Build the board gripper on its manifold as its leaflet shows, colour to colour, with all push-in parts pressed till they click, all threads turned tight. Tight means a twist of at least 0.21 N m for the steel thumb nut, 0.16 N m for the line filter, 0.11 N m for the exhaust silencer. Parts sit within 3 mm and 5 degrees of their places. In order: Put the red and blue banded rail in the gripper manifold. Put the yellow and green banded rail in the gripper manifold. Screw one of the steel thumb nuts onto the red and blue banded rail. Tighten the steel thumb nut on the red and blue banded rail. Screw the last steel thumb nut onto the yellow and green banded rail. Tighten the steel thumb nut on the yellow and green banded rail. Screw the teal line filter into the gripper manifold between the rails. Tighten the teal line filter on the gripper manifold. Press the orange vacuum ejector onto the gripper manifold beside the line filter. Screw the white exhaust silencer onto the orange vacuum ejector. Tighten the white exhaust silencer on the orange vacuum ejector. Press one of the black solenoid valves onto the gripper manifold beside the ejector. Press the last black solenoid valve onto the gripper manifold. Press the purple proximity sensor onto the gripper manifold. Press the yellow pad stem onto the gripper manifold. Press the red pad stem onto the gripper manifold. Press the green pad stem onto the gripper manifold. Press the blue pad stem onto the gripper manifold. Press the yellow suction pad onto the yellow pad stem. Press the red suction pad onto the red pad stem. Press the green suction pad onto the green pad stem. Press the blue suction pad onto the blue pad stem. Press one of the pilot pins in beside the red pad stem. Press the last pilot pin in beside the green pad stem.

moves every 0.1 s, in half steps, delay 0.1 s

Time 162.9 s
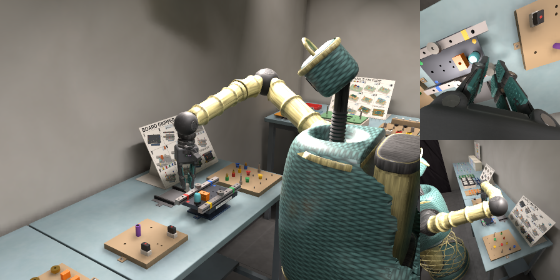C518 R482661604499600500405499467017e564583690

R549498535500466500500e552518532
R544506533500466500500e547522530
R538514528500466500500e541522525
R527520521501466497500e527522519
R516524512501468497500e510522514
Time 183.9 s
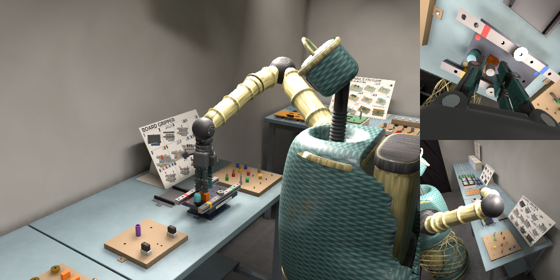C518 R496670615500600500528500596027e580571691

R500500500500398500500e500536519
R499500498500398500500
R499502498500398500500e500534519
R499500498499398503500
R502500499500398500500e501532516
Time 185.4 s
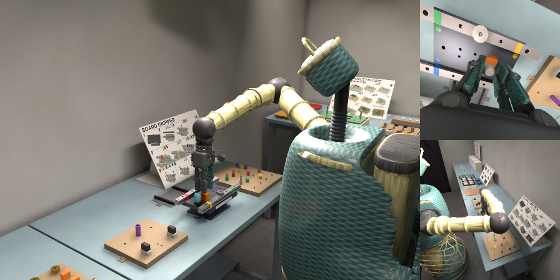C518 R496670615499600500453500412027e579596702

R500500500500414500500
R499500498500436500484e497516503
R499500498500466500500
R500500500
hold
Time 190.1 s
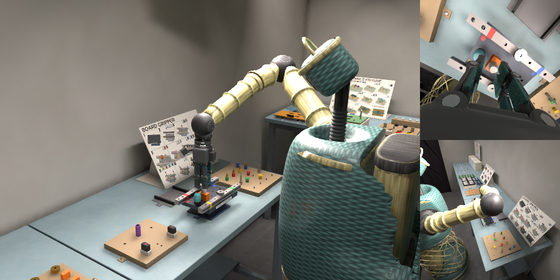C518 R495664613499600500530500595030e580569690

R473490448500466500500e449502478
R471496446500466500500e446502475
R470502444500464500500e444506473
R472508444500464500500e444510473
R470510444498464501500e444512473
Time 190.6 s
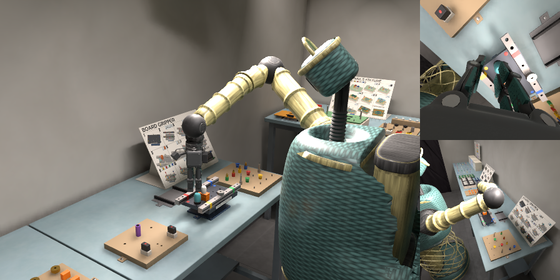C518 R487663598500600500498500600030e567569684

R471512446498464501500e446514473
R473514446500464500500e443516472
R473516446500464500500e445518471
R471516446498464501500e447518470
R471520448499464503509e449522470
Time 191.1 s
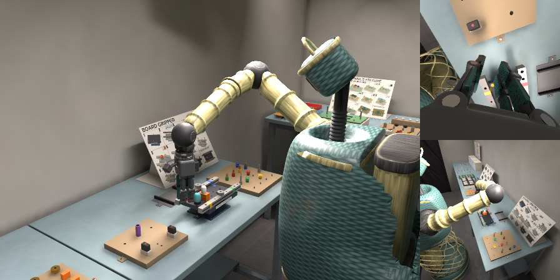C518 R479667583501600500464500593030e551573675

R473522448501464502500e449524470
R473524448500464500500e448526468
R475524451500464500500e453524469
R478526456501464502500e456528472
R481526464499466503500
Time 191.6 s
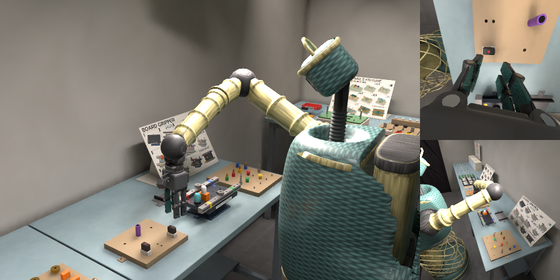C518 R472673570500600500434500575039e536579666

R487524473498470501500
R491520484500476500500
R495514491500484500500
R499508496
hold
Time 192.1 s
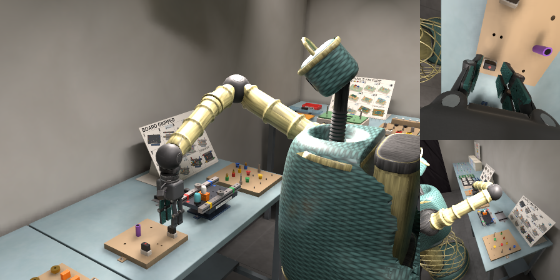C518 R469678564500600500419500559039e529585662

R502500499
hold
R500502500
R500516500
R500532500501500502500e492520502
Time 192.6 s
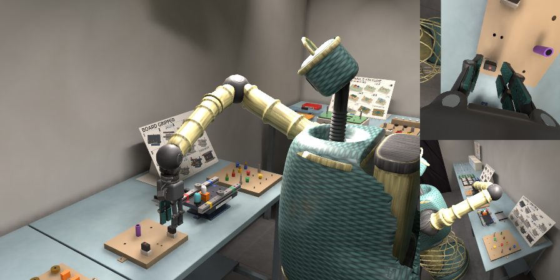C518 R469679564500600500419500559039e529585662

R499538498
R499534498
R502518499
R502506499
hold
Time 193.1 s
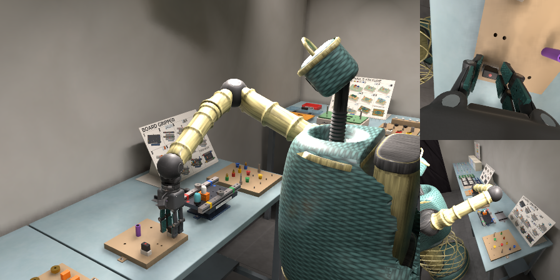C518 R469687564500600500419500559039e527589662

R500500500500500500461
hold
hold
hold
hold
hold
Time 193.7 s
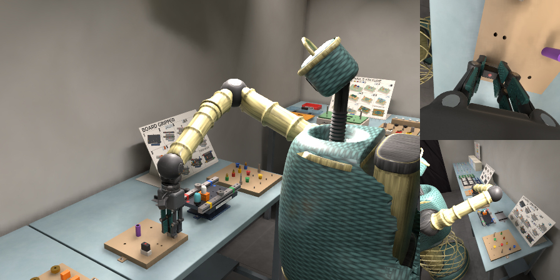C518 R469687564499600500419499559027e527589662

R500482500
R501464502e511488507
R508444512
R514432525
R524428545e554468540
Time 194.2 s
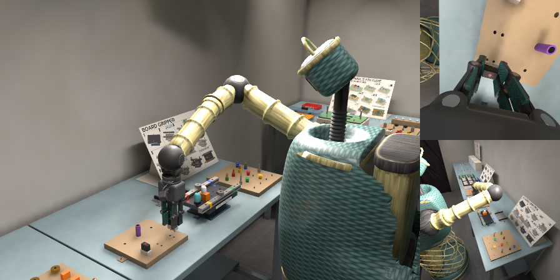C518 R470678566499600500419499559027e530586663

R535430560e567476553
R539438574e577476558
R543446579499500498500e581480559
R545454578e583488560
R546462582e585494558
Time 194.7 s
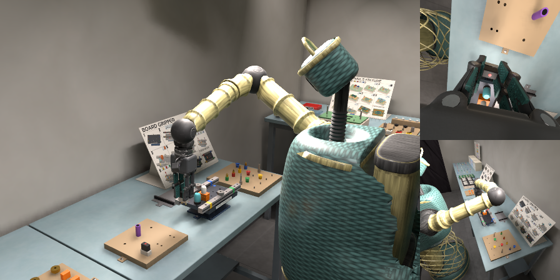C518 R480661584499600499419499559027e549578677

R547470586e589500556
R549476590e592506555
R550488589e592514553
R549498592e593520551
R548518588e586530547
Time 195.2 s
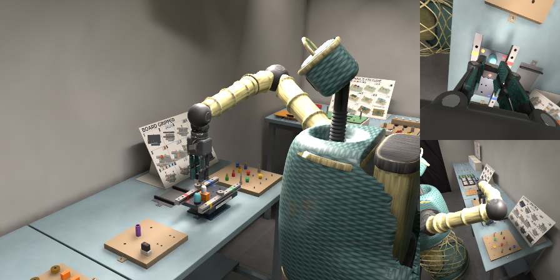C518 R494655608499600499419500559027e574579693

R543538579e574538542
R532564555e545540532
R515576529e515538521
R505566511e497530509
R501544502e493520504
